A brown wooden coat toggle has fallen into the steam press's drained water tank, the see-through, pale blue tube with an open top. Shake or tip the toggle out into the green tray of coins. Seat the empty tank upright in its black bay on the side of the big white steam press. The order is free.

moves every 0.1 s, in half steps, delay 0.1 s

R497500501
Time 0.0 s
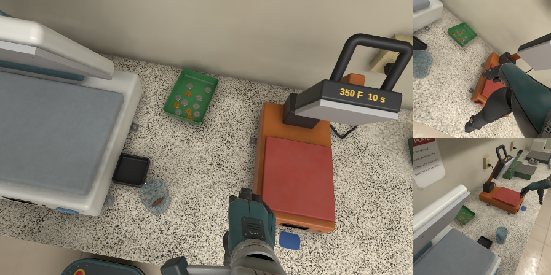C563 R518632271500600500516500599096t515488623i521606624m504606625r487607622l472604602e498560169

R496502505499498502500
R492506514499494506500
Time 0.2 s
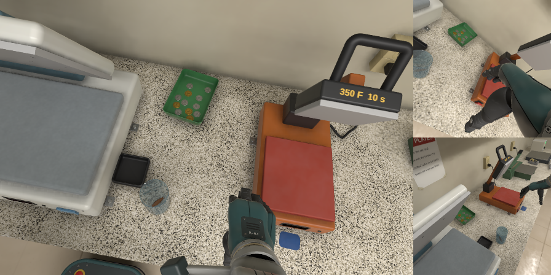C563 R517632271499600500516500599096t515488623i521606624m504606625r487607622l472604602e498560170

R486512526498488514500
R478518538494482522500
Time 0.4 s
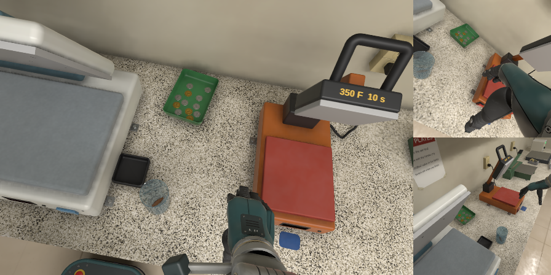C563 R516634274493600499511502599096t515488623i521606624m504606625r487607622l472604602e501563171

R473524549494476528500
R467530558491472533500
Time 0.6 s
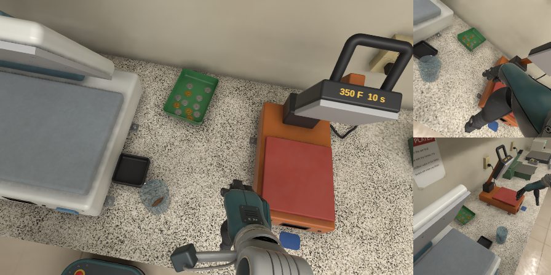C563 R513636279483598495501505600096t515488623i521606624m504606625r487607622l472604602e508568176

R464534560490470535500
R462536559490470537500
